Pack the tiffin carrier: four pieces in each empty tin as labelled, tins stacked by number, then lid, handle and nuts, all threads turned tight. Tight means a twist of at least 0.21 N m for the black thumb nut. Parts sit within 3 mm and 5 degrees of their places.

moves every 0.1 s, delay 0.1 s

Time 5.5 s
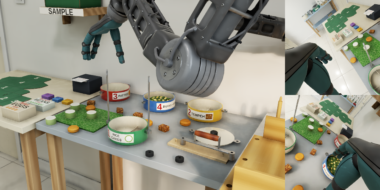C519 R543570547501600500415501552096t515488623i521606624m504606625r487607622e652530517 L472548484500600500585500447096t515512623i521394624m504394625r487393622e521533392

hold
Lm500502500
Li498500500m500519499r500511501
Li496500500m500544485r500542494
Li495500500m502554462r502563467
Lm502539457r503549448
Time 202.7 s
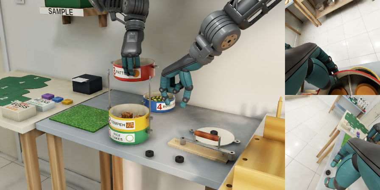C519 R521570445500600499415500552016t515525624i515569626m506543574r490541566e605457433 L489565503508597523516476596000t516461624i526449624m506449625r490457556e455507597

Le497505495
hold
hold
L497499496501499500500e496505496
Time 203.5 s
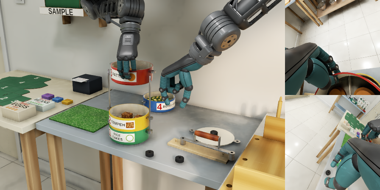C519 R521570445500600499415500552016t515525624i515569626m506543574r490541566e605457433 L486566497507597523512476596000t516461624i527450624m507448625r490457556e450514591

L496501492i492515493
L498503496501498499500
L499504499501499500500
L500504500
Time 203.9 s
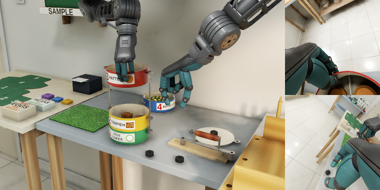C519 R521570445500600499415500552016t515525624i515569626m506543574r490541566e605457433 L484567495508597523508476597000t516461624i524449625m507449625r490457556e447517588

L500504500
L500504500
L500505500
L500505501
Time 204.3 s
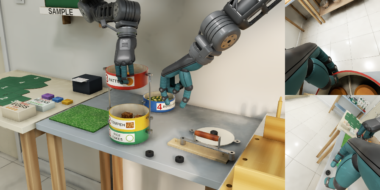C519 R521570445500600499415500552016t515525624i515569626m506543574r490541566e605457433 L484569495508597523508476597000t516461624i524449625m507449625r490457556e447517588

L500505500
L500503500
hold
hold
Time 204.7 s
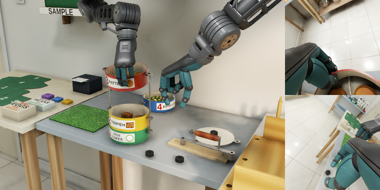C519 R521570445500600499415500552016t515525624i515569626m506543574r490541566e605457433 L484571495508597524508476597000t516461624i524449625m507449624r490457556e447517587

L500494500
L500489500
L500486500
L500487500
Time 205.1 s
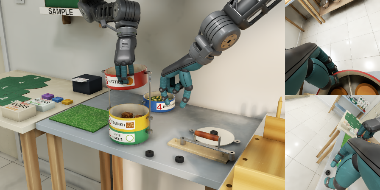C519 R521570445500600499415500552016t515525624i515569626m506543574r490541566e605457433 L484568495508597523508476597000t516461624i524449625m507449624r490457556e447517588

L500491500
hold
hold
hold
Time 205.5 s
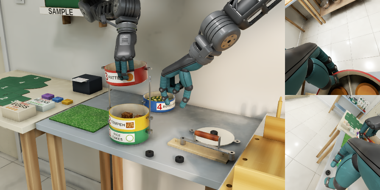C519 R521570445500600499415500552016t515525624i515569626m506543574r490541566e605457433 L484565495508597523508476597000t516461624i524449625m507449624r490457556e448517588

hold
Li496515492
L500499499
hold
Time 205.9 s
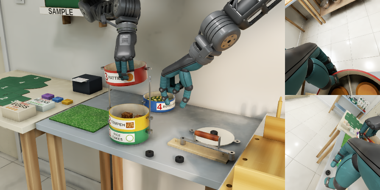C519 R521570445500600499415500552016t515525624i515569626m506543574r490541566e605457433 L484565495508597523508476597000t516461624i519449624m507449624r490457556e448517588

Lt504463479i503512495
hold
Lt503463479i501513494
hold
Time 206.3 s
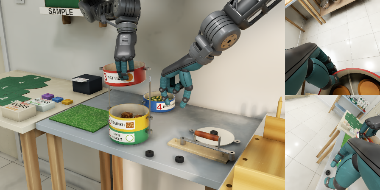C519 R521570445500600499415500552016t515525624i515569626m506543574r490541566e605457433 L484565494508597523508476597000t517461624i523449625m507449624r490457556e448517588

hold
L500499500501504502500
L500499500501507504500t501463479
L500499500502509505500
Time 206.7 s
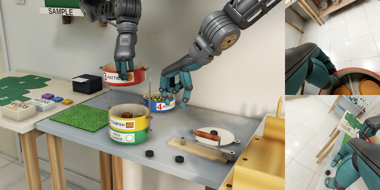C519 R521570445500600499415500552016t515525624i515569626m506543574r490541566e605457433 L484565494507597523512476596000t517461624i521448625m507449624r490457556e449517588

L500499500502509505500
L501500500502509505500
L501499500502508505500t500463479i499514493
hold
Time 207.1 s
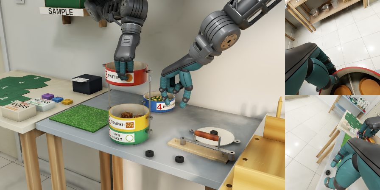C519 R521570445500600499415500552016t515525624i515569626m506543574r490541566e605457433 L484566495503597524526476594000t517461624i521448625m507449624r490457556e454516587

L500499500501502501500
Lt499463479i497512495
L500499500
hold
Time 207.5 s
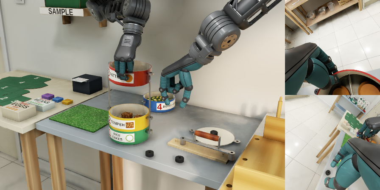C519 R521570445500600499415500552016t515525624i515569626m506543574r490541566e605457433 L484566495502597524529476593000t516461624i523449625m507449624r490457556e456516586

L500499500500498499500
L500500500500496498500
L500501500500494497500
L499501500499494497500
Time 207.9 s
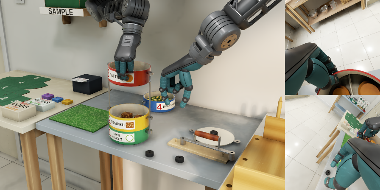C519 R521570445500600499415500552016t515525624i515569626m506543574r490541566e605457433 L484566495503597524525476594000t516461624i522449625m507449624r490457556e455516586

L500501500499495497500
L500501501500497498500
L500502500
L500504500501499499500
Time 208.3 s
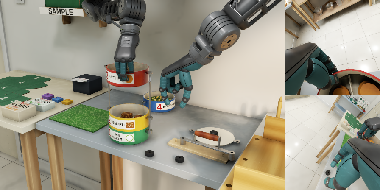C519 R521570445500600499415500552016t515525624i515569626m506543574r490541566e605457433 L484566495505597522519477596000t516461624i522449625m507449624r490457556e452516587

L500504500
L500504500
L500504500t498463478
L500505500
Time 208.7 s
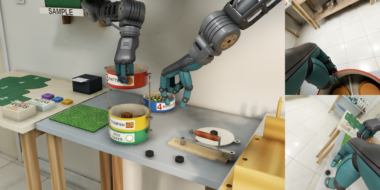C519 R521570445500600499415500552016t515525624i515569626m506543574r490541566e605457433 L484569495505597523518477596000t516461624i522449625m507449624r490457556e451516587

L500505500e496503498
L500505500e492504496
Le494503497
hold
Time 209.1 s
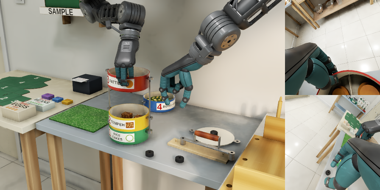C519 R521570445500600499415500552016t515525624i515569626m506543574r490541566e605457433 L484571495505597523518477596000t515461624i522449625m507449624r490457556e449517586

hold
hold
L500507500
L500515500501501499500
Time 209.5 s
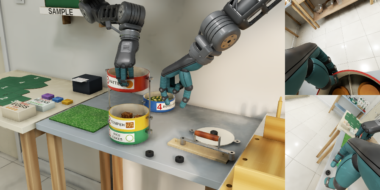C519 R521570445500600499415500552016t515525624i515569626m506543574r490541566e605457433 L484572495505597523518477596000t515461624i522449625m507449624r490457556e448518586

L499523500501501498500e484509492
L498527500e479511490
L498531500e485508491
L501531501i498511495e495505494
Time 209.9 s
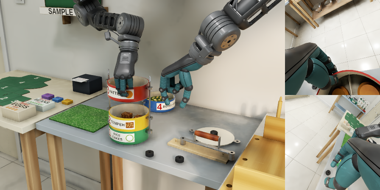C519 R521570445500600499415500552016t515525624i515569626m506543574r490541566e605457433 L484581495507597523518476595000t515461624i522449625m507449624r490457556e443520583

L501529500
L500525499
L500519499
L500513500
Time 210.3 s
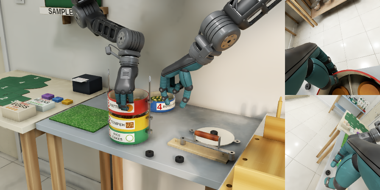C519 R521570445500600499415500552016t515525624i515569626m506543574r490541566e605457433 L484593495507597523518476595000t515461624i522449625m507449624r490457556e442522581

L500506500
hold
hold
hold
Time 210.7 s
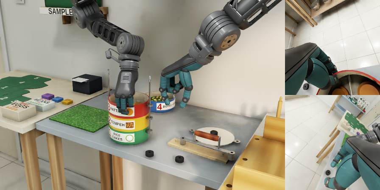C519 R521570445500600499415500552016t515525624i515569626m506543574r490541566e605457433 L484596494507597523518476595000t515461624i522449625m507449624r490457556e442523580

L500501501500500500500t497480492i499505498m499510495
Lt500501500i500501500m500501500
Lt500502500i500498500m500498500
Lt500503500i500496500m500495500
